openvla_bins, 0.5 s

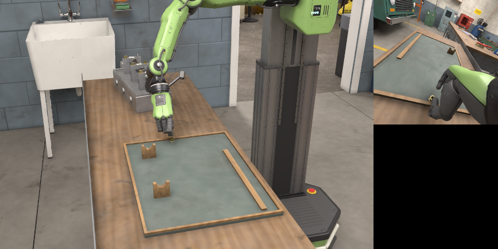R -51 28 1485, 18 86 48, -1 49 -87, 13, tips 17 27 106, 17 67 107, 6 44 74, -10 40 66. Base. Camera 1562, -1 -90 -43

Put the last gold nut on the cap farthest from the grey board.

128 142 135 123 128 150 35 128 128 128 128 128 128 128 128 128 128 128 128 128 128 128
